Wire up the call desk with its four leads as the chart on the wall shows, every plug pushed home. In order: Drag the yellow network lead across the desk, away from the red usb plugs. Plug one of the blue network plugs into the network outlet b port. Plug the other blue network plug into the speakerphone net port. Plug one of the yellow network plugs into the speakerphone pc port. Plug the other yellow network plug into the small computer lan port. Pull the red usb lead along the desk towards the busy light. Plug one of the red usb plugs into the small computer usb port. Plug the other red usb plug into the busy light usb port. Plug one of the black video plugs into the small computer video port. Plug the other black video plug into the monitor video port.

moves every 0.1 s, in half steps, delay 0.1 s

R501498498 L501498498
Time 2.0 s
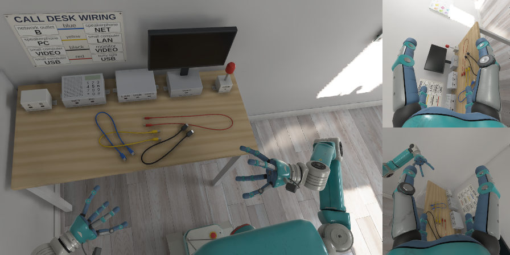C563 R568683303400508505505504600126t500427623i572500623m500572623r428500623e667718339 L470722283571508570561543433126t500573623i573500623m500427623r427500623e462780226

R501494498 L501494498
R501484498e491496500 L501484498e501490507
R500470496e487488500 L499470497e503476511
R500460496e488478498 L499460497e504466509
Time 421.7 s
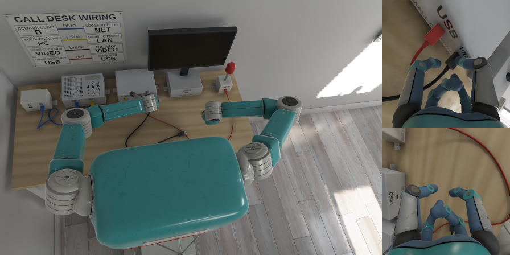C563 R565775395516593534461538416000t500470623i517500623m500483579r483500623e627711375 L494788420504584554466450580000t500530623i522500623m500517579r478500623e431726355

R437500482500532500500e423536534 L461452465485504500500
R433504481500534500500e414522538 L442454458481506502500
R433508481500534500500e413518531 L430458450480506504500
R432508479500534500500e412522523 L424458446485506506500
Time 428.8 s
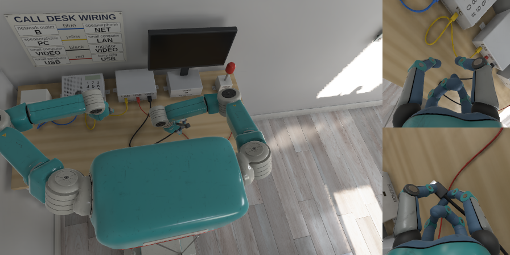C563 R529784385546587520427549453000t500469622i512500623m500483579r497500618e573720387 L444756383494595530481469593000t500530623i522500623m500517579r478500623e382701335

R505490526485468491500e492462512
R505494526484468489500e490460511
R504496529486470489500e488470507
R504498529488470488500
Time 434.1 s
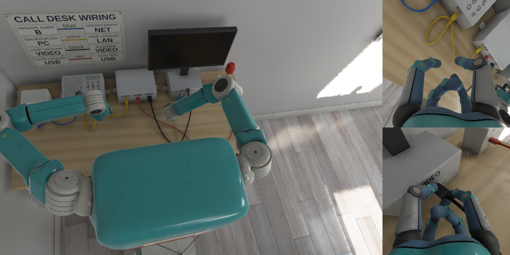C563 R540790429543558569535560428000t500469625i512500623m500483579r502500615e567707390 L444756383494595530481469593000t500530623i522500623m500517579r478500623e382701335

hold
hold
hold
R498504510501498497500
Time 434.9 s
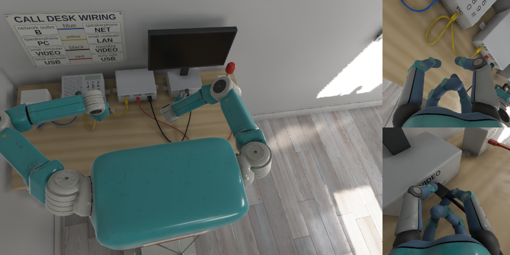C563 R540791429544555570536561429000t500469625i513500623m500483579r502500615e566708390 L444756383494595530481469593000t500530623i522500623m500517579r478500623e382701335

R496506511t500504493
R494504511499496494500t500507493
R493502510502496484500t500511495
R493500510500498491500t500513497
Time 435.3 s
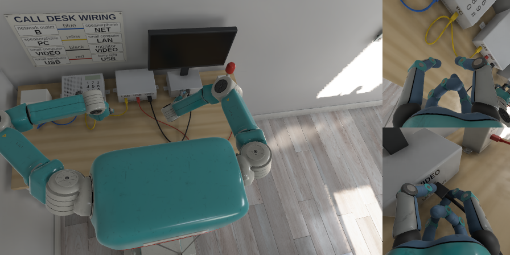C563 R540792429544557570535561429002t500468620i512500623m500483579r502500615e567709390 L444756383494595530481469593000t500530623i522500623m500517579r478500623e382701335

R493500510497498503500
Re501492502
hold
hold
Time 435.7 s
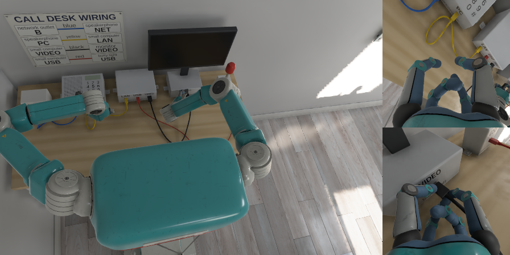C563 R540792429545555570537560429001t500469620i513500623m500483579r502500615e565709390 L444756382494595530481469593000t500530623i522500623m500517579r478500623e382701335

R494502511497498508500
R494502511497498512500
R493504514496496502500
R494504516499496492500
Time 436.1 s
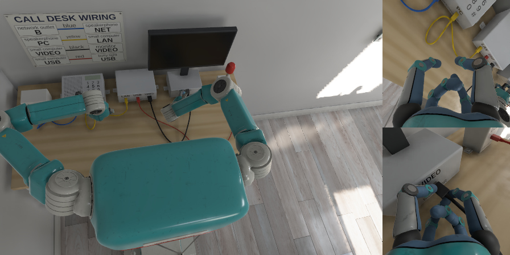C563 R540792429542558570533562429001t500469621i513500623m500483579r502500615e567708390 L444756382494595530481469593000t500530623i522500623m500517579r478500623e382701335

R494506516500498489500
R494506516499498492500
R492504517496496502500
R493504518493496510500
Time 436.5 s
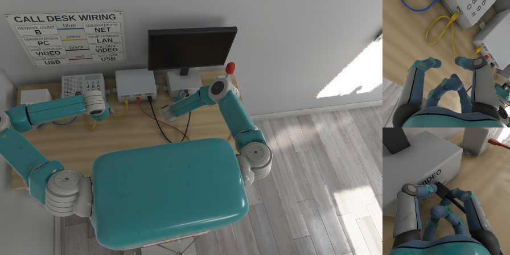C563 R540792429546554571537561430001t500469621i513500623m500483579r502500615e564709389 L444756382494595530481469593000t500530623i522500623m500517579r478500623e382701335

hold
hold
R491504519495496504500
R491504519494496507500
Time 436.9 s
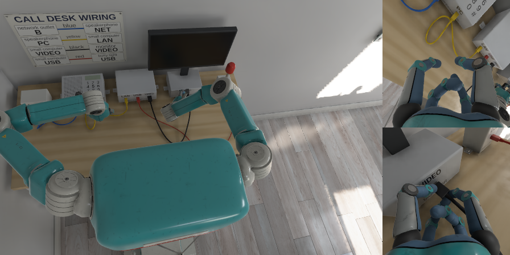C563 R540792429543557570534562429001t500469620i513500623m500483579r502500615e566708390 L444756382494595530481469593000t500530623i522500623m500517579r478500623e382701335

R492506521497494499500
R491506524500494489500
R491506524497496493500
R491504524495496502500
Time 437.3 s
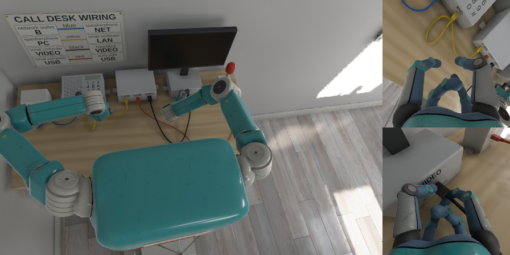C563 R540792429544556570535562429001t500469620i513500623m500483579r503500615e565709390 L444756382494595531481469593000t500530623i522500623m500517579r478500623e382701335

hold
hold
hold
R490504526495494504500
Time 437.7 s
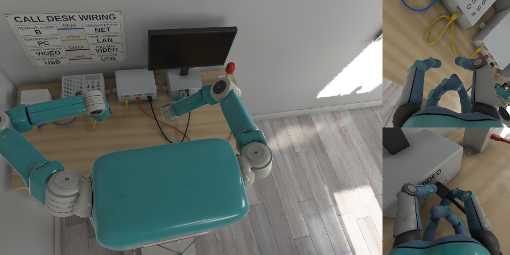C563 R540792429543557570533562429001t500469620i513500623m500483579r503500614e566709390 L444756382494595531481469593000t500530623i522500623m500517579r478500623e382701335

R490504528
R491506524497496497500
R493506525499496492500
R492504526
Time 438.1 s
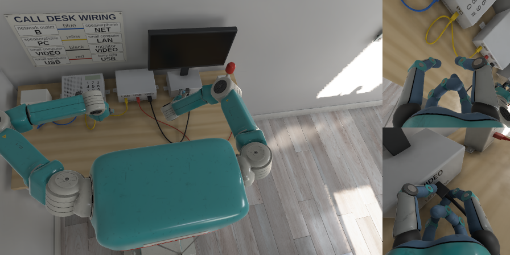C563 R539792430543557570533562429001t500469620i513500623m500483579r502500615e566709390 L444756382494595531481469593000t500530623i522500623m500517579r478500623e382701335

R492504527496494500500
R492504527494494501500
hold
hold
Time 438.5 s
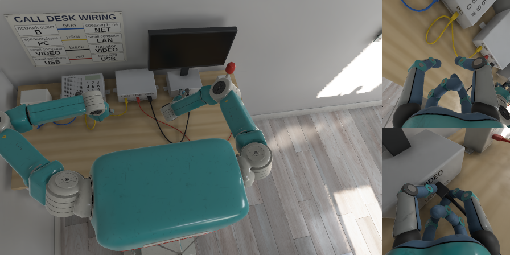C563 R539792430543557570533562429001t500469620i513500623m500483579r502500615e566709390 L444756382494595531481469593000t500530623i522500623m500517579r478500623e382701335

R491504530
R492502532
hold
hold
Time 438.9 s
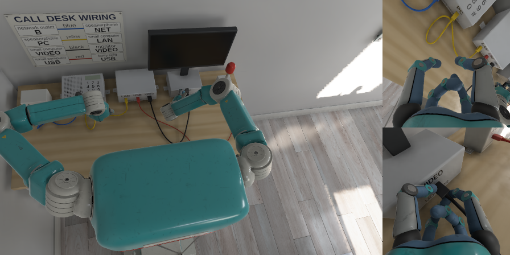C563 R539792430543557570533562429001t500469620i513500623m500483579r502500615e566709390 L444756382494595531481469593000t500530623i522500623m500517579r478500623e382701335

R494502522
R496500511
R498498501
R501498493
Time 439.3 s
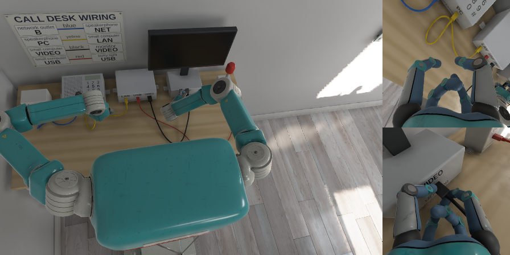C563 R539792430543557570533562429001t500469620i513500623m500483579r502500615e566709390 L444756382494595530481469593000t500530623i522500623m500517579r478500623e382701335

R500498491
R501498493
hold
hold
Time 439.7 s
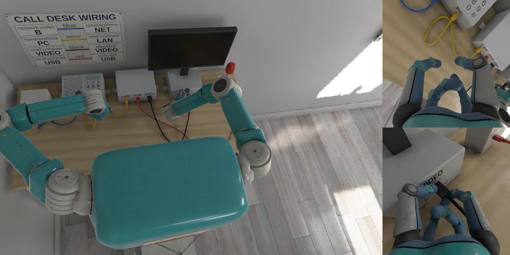C563 R539792430542557570535562429000t500469621i512500623m500483579r501500615e567708390 L444756383494595530481469593000t500530623i522500623m500517579r478500623e382701335

Rt500499500i498500498r492500507
Rt500499500i511500499r481500509
Rt500501500r479500509
Rt500501500i511500499r483500505
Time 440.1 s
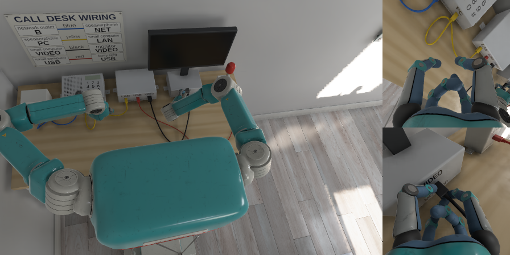C563 R540792430542558570535561429001t500468621i513500623m500483579r496500620e567708390 L444756383494595530481469593000t500530623i522500623m500517579r478500623e382701335

Rt500502500i509500500r494500501
Ri503500501r502500499
Ri500500501r505500498
Ri498500501
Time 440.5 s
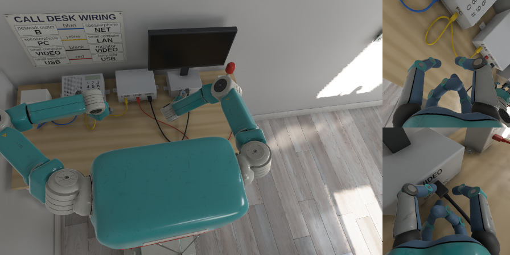C563 R540792429542558570535561429002t500468621i524500622m500483579r482500624e567708390 L444756383494595530481469593000t500530623i522500623m500517579r478500623e382701335

hold
hold
R496478486i499500500
R494458472498500501500
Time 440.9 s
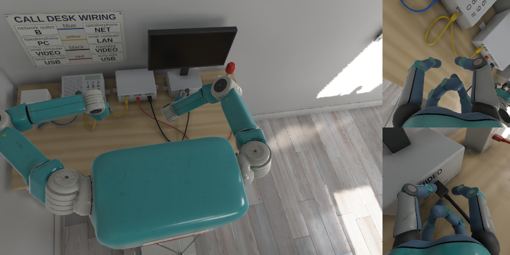C563 R540792429542558570535561429002t500468621i523500623m500483579r486500623e567708390 L444756383494595530481469593000t500530623i522500623m500517579r478500623e382701335

R496442467494498507500e516448512
R504438463489498514500
R508440464483496521500i501500500
R512448467478496525500
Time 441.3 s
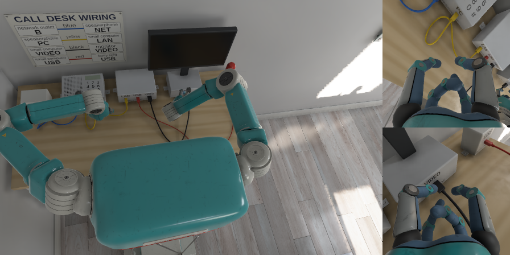C563 R539781422538563567533559426000t500470621i522500623m500483579r486500623e571698393 L444756383494595530481469593000t500530623i522500623m500517579r478500623e382701335

R512450468476494526500
R514452468476494526500
R514452468476494526500
R514452468476494526500
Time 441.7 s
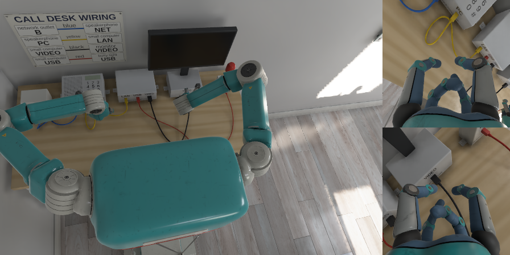C563 R541771415521580556526551418000t500470621i523500623m500483579r486500623e588686393 L444756383494595530481469593000t500530623i522500623m500517579r478500623e382701335

R514452468476494526500e575454478
R514452468476494526500
R512456473479496522500
R510466478482496519500
